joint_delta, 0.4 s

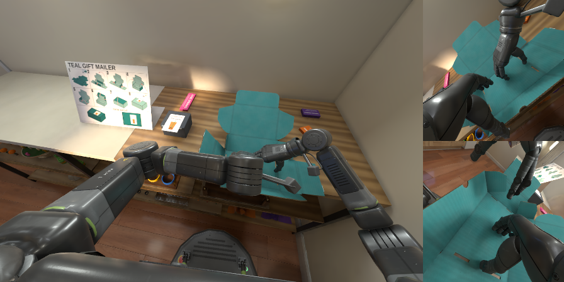R joints 29 37 -25 102 76 -85 -53, 415 -181 816, 1 1 -100, 8 100 1, 73, tips 16 2 124, 21 90 125, 4 90 125, -12 91 121, -27 92 108. L joints 61 5 -79 121 27 -111 81, 330 -77 900, -1 1 -100, -98 21 2, 96, tips 15 12 123, 21 -106 124, 4 -106 125, -12 -107 122, -28 -104 102. Torso joints 281. Base. Head 6 48. Camera 92 7 1367, 63 7 -77, 10 -99 -1

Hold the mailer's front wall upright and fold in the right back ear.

R491500499489501505486498t499502500i500499501m500500500r500500500l500502500 L506509394479385556576500t500499500i500500500m500500501r500500500l500500500 T499 B500500500
